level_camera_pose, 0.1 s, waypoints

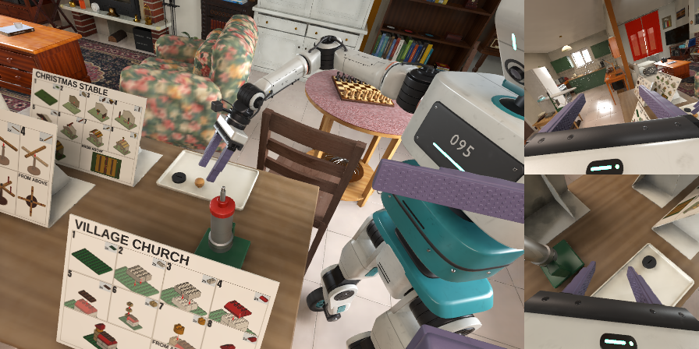R -94 586 642, -43 85 -32, -42 13 90, 75. L 99 119 92, -96 7 27, 28 19 94, 128. Base. Camera 727, 9 67 74, 99 -13 0
R477647411457585468458513590075 L525530273404507527528519594128 B500500500

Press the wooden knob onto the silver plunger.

R474654419457580458439509579075
